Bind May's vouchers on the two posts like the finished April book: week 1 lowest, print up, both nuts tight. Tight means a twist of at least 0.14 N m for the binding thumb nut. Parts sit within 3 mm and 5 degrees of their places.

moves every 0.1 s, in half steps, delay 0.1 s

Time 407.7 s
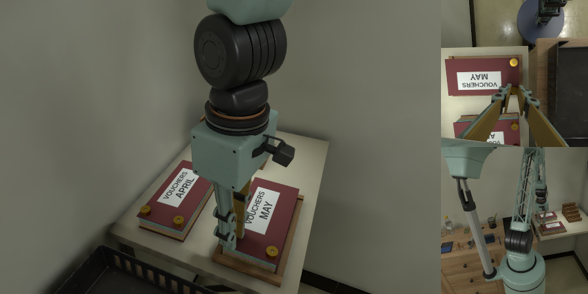C535 R506609338500600500442500419019e530412309

hold
hold
hold
hold
hold
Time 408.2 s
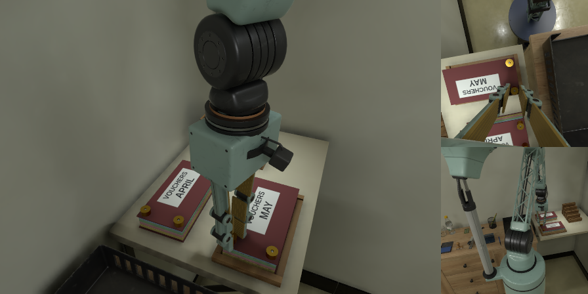C535 R506609339500600500435500424028e530412309

hold
R500500500500466500500
R500500500500432500500
R500500500500418500500
R500500500500418500500
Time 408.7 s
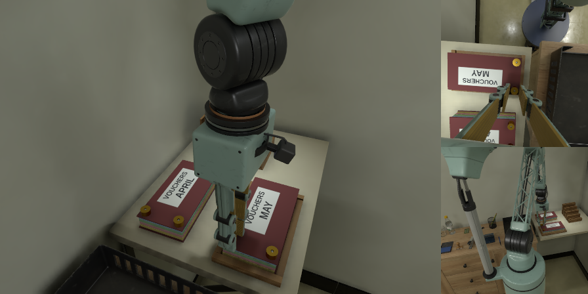C535 R506609339500600500463500407028e530412309

R500500500500418500500
R502500501500420500500
R502500501500420500500
R499500502500418500500
